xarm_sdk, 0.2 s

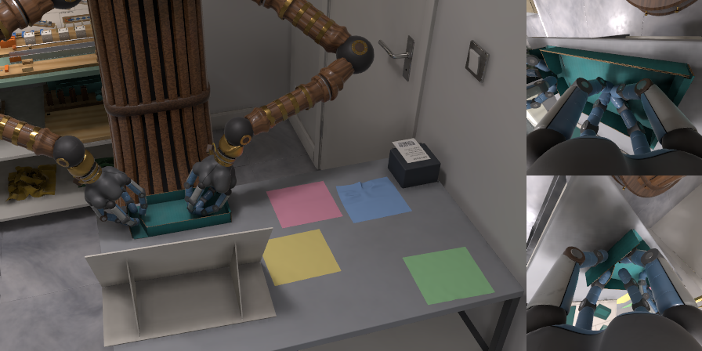R 475 -163 34, 2 47 -88, 3 88 47, 34, tips 0 -29 181, 25 0 179, 0 25 179, -25 1 179. L 477 19 13, -1 -48 -88, -69 64 -34, 0, tips 0 4 171, 14 -2 177, 4 -14 177, -8 -7 173. Base. Camera 1927 -185 1296, -75 21 -62, 28 96 -1
right.set_servo_cartesian([474.8, -162.9, 34.3, 151.7, 0.1, 178.2])
right.set_gripper_position(149)
right.move_thumb(0.0, -29.4, 180.7)
right.move_index(24.9, 0.3, 179.2)
right.move_middle(0.2, 24.5, 179.2)
right.move_ring(-24.7, 0.5, 179.0)
left.set_servo_cartesian([476.5, 19.4, 13.4, -158.6, -19.6, -140.2])
left.set_gripper_position(0)
left.move_thumb(0.0, 4.0, 170.7)
left.move_index(13.6, -1.7, 176.7)
left.move_middle(3.6, -13.6, 177.3)
left.move_ring(-8.5, -7.0, 172.6)
base.move(0.0, 0.0, 0.0)

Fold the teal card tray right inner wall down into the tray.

right.set_servo_cartesian([474.4, -155.2, 40.2, 158.9, -0.2, 178.7])
right.set_gripper_position(84)
right.move_thumb(0.0, -23.4, 178.3)
right.move_index(25.0, -0.2, 179.3)
right.move_middle(0.3, 24.2, 179.4)
right.move_ring(-24.2, -0.1, 179.0)
left.set_servo_cartesian([476.5, 19.0, -3.2, -159.4, -19.4, -139.9])
left.move_thumb(0.0, 7.0, 173.6)
left.move_index(1.1, 0.2, 170.2)
left.move_middle(-0.4, -1.1, 169.8)
left.move_ring(-3.4, -0.1, 171.6)
